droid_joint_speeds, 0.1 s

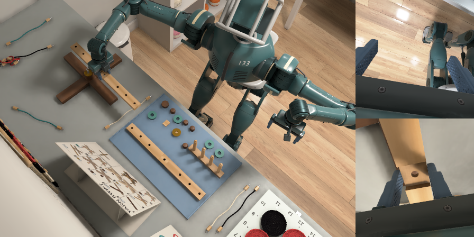R joints 112 82 -109 93 -86 93 -68, 411 -494 925, 0 1 -100, -98 19 0, 40. L joints 125 91 -90 135 -63 114 -130, 248 343 1030, -1 0 -100, 0 -100 0, 110. Torso joints 323. Base. Camera 1019 303 2370, -38 -23 -89, -57 82 3

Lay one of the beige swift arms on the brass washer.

[-0.08, 0.17, 0.10, -0.59, -0.10, 0.04, -0.75, 0.73, 0.00, 0.00, 0.00, 0.00, 0.00, 0.00, 0.00, 0.00, 0.000, 0.000, 0.000, 0.00]
